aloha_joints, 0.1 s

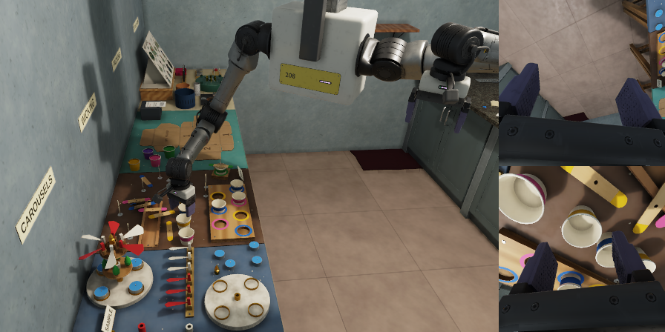R joints -1 27 -14 93 26 -86 20, 378 -335 92, -1 0 -100, -11 -99 0, 68. L joints 147 78 -127 122 109 -100 42, 369 402 627, 0 0 -100, 0 -100 0, 94. Torso joints 597. Base. Camera 1298 408 1000, -76 -39 -53, -47 88 3
[2.562, 1.354, -2.220, 2.130, 1.904, -1.747, 0.740, 1.00, -0.023, 0.475, -0.243, 1.631, 0.458, -1.498, 0.352, 0.72, 0.597, 0.000, 0.000, 0.000]

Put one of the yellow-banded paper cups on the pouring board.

[2.561, 1.354, -2.220, 2.130, 1.904, -1.747, 0.740, 1.00, -0.023, 0.475, -0.248, 1.617, 0.458, -1.479, 0.335, 0.72, 0.597, 0.000, 0.000, 0.000]
